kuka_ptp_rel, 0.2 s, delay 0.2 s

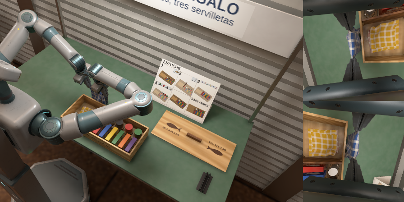R joints 103 45 -98 130 84 -84 -4, 526 -189 154, 24 1 -97, 97 -2 24, 2. L joints 117 6 -112 112 95 -67 14, 525 -57 155, 24 0 -97, -97 -4 -24, 2. Torso joints 694. Base. Camera -308 -882 1390, 59 26 -77, 49 -87 8

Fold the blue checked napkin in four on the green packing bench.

R: PTP_REL {A1 -0.61, A2 -0.07, A3 -0.18, A4 1.53, A5 1.35, A6 -0.30, A7 1.38}
R: GRIP(2.9)
L: PTP_REL {A1 -0.64, A2 -0.20, A3 0.34, A4 1.39, A5 1.25, A6 0.28, A7 1.01}
L: GRIP(2.8)
